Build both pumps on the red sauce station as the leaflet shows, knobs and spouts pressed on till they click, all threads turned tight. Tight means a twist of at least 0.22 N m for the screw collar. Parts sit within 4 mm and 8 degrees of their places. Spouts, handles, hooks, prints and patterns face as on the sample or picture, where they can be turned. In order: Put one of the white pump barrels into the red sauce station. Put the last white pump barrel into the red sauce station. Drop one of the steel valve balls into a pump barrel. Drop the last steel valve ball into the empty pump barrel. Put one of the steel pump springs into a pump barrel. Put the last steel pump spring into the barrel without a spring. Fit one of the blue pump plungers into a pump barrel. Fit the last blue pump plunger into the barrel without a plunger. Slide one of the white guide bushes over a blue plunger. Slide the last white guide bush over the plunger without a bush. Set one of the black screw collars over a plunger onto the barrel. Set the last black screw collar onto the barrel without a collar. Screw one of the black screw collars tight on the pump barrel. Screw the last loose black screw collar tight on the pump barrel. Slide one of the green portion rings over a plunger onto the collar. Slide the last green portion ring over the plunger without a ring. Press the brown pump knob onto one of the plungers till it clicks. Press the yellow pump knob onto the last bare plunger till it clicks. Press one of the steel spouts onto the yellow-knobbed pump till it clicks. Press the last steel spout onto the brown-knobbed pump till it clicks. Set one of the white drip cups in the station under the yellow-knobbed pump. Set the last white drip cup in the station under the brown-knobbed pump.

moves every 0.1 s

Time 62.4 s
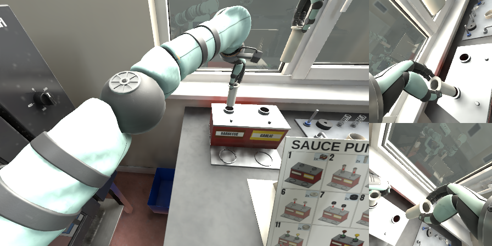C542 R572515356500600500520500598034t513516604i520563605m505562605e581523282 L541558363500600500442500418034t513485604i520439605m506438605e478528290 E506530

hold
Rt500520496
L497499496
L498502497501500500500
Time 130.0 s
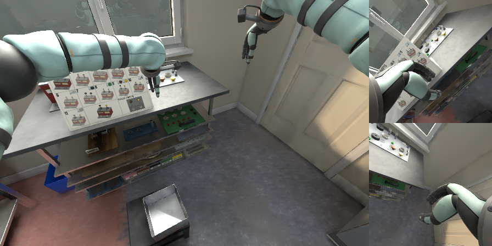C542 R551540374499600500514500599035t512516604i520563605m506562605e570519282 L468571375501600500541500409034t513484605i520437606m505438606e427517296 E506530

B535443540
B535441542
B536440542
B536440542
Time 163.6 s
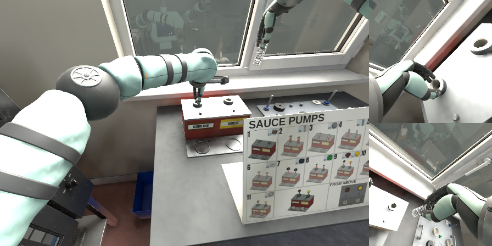C542 R556528366499600500519500598014t512524604i520549605m505552605e578514280 L510581374501600501510501401029t512482604i519440605m505440605e457529299 E506530

Li500497500m500498500
Li501500500
Li501502500
hold
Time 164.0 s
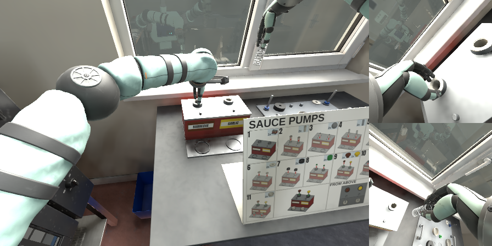C542 R556528366499600500519500598014t512524604i520549605m505552605e578514280 L510581374501600501510501401031t512483605i520439605m505439605e457529299 E506530

Li500501500
hold
R498500499 L498497498
R494506503500503499500 L494491498
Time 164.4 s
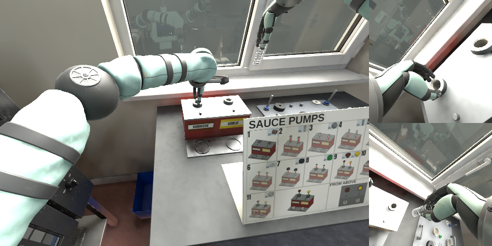C542 R555528367499600500519500598014t512524604i520549605m505552605e577514280 L510580374500600501510501401031t512483605i520439605m505439605e457529299 E506530

R488514509500506499500 L489485497500499500500t500496500i500502500m500503500
R482523514500510499500 L481488494500498500500i500501500m500501500
R480531516500513498500 L471495493500496500500t501492499i500503500m500503499
R480537515500514498500t502515495 L462503492499492500500t500499500i500501500m500501500
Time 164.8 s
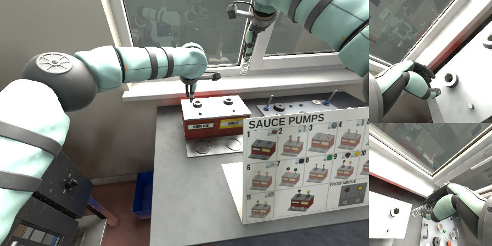C542 R549540373501600499535500594014t512524604i520549605m505552605e567518284 L500577372501600501515501401024t513477604i520441605m505441605e448524299 E506530

R483540513500514498500 L457507490499488500500t500495499i500503500m500503500
R488542509500514498500 L458509490500485500500t500501500m500501500
R492541505500512498500 L461511491500485500500t500497500e480495498
R496533501501509498500 L467512491499490500500t500502500m500501500e483497499
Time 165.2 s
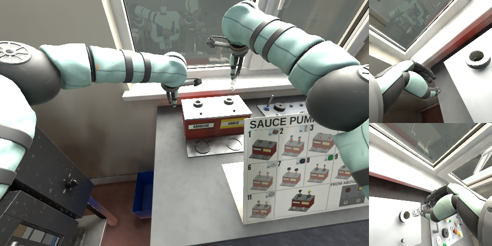C542 R544557378503600498551500586014t514525604i520550605m505552606e556527288 L485581368501600501534501406021t513476604i520443605m505443605e436520298 E506530

R498523498501507499500i498494498 L473514492499494501500
R500512497t500514496 L479516494499496501500
R501503497500501500500 L486517496500497500500
L493510498500498500500
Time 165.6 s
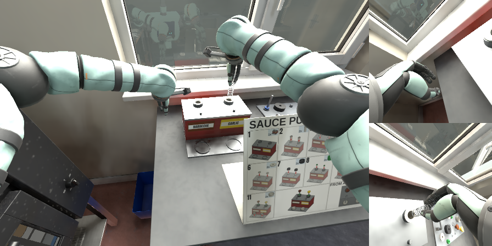C542 R544564379504600498557499582014t513525604i519550605m505552605e554531289 L475590366501600500540500409022t513478604i520444605m505444605e429521297 E506530

L498503498
hold
Rt499514495i500495498
hold
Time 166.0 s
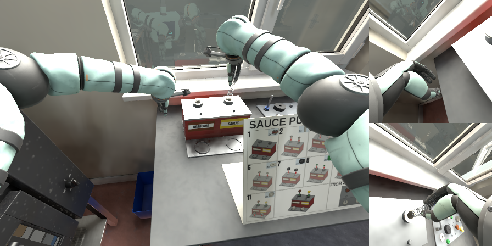C542 R544564379504600498557499582014t513525604i520550605m505552605e554531289 L474590366501600500541500409022t513478604i520444605m505444605e429522298 E506530

R500499496
L501498499
hold
L501498499
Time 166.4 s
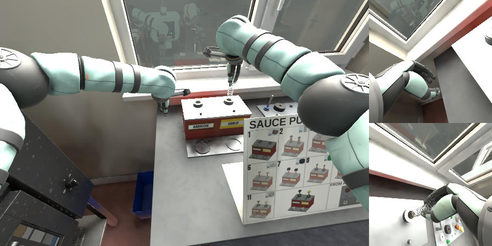C542 R543564378504600498557499582014t512525604i520549605m505552605e554531289 L475590366501600500541500409022t513478604i520444605m505444605e429522298 E506530

hold
hold
hold
R499503496500500499500
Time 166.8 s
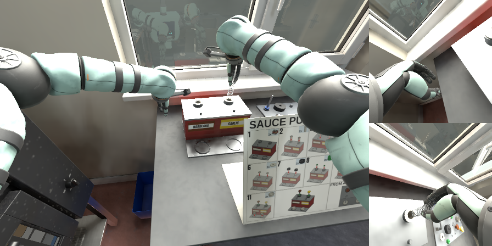C542 R543564378504600498557499582014t512525604i520549605m505552606e554531289 L475590366501600500541500409022t513478604i520444605m505444605e430522298 E506530

R498507496501500498500
R499510496
R501510497
R501511497
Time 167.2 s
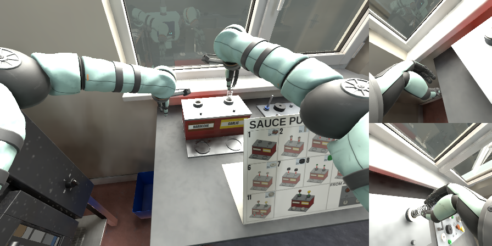C542 R543569378506600499557497582014t512525604i520549605m505552605e557533290 L475590366501600500541500409022t513478604i520444605m505444605e430522298 E506530

R500513497
R500520497
R500525498i499498500m500489496
R501522498t502507499i500498500m500495499
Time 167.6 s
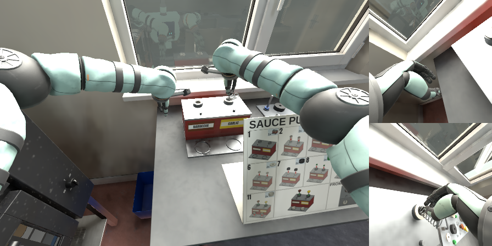C542 R543578378506600499557497582000t512536600i519546604m505545602e559537290 L475590367501600500541500409022t513478604i520444605m505444605e430522298 E506530

R501514497m500499500
R500511496t501496502i500502500m500503502
Rt499487503i501510501m500510503
Rt499480504i501514501m500514504
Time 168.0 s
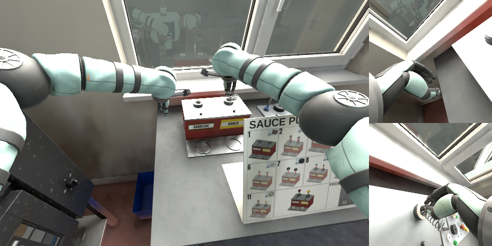C542 R543579379506600500556496582000t515538600i520551604m505550602e560538291 L475590367501600500541500409022t513478604i520444605m505444605e430522298 E506530

Rt498478504m500514504
Rt496474506i500507501m500508502
Rt497485502
hold
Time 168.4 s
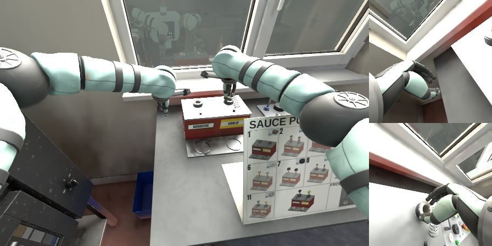C542 R543581378506600499557497582033t513515605i520560605m505561605e560539290 L475590366501600500541500409022t513478604i520444605m505444605e429522297 E506530

Rt499500500
Rt500504500
Rt501505500m501499500
hold
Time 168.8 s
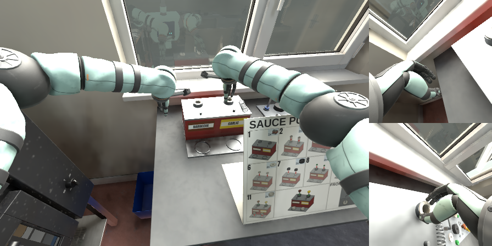C542 R543581378506600499557497582032t512516605i520560606m505561605e560539290 L475590366501600500541500409022t513478604i520444605m505444605e430522298 E506530

R500498497
hold
hold
Rm499500500
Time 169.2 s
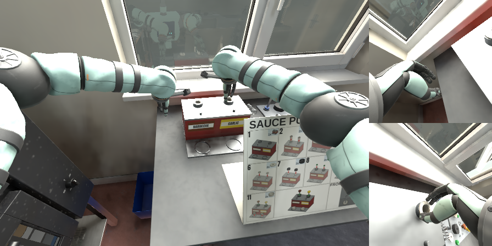C542 R543581378506600499557497582031t513517605i520560606m506560605e560539290 L475590366501600500541500409022t513478604i520444605m505444605e430522298 E506530

hold
hold
hold
hold
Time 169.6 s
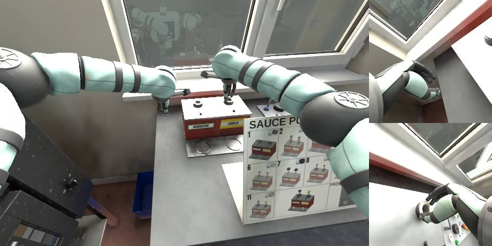C542 R543581378506600499557497582031t513517605i520560606m505560605e560539290 L475590366501600500541500409022t513478604i520444605m505444605e430522298 E506530

hold
hold
hold
hold
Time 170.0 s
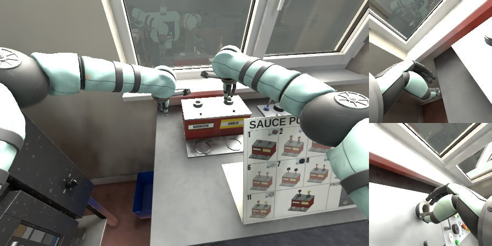C542 R543581378506600499557497582031t513517605i520560606m505560605e560539290 L475590366501600500541500409022t513478604i520444605m505444605e430522298 E506530

hold
hold
hold
hold
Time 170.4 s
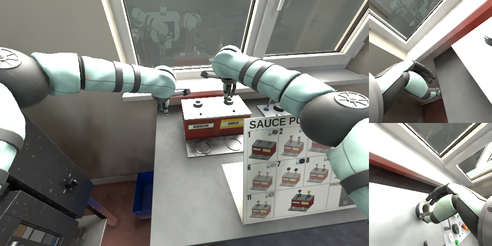C542 R543581378506600499557497582031t513517605i520560606m505560605e560539290 L475590366501600500541500409022t513478604i520444605m505444605e430522298 E506530

hold
hold
R501487497e493493501
R501473497
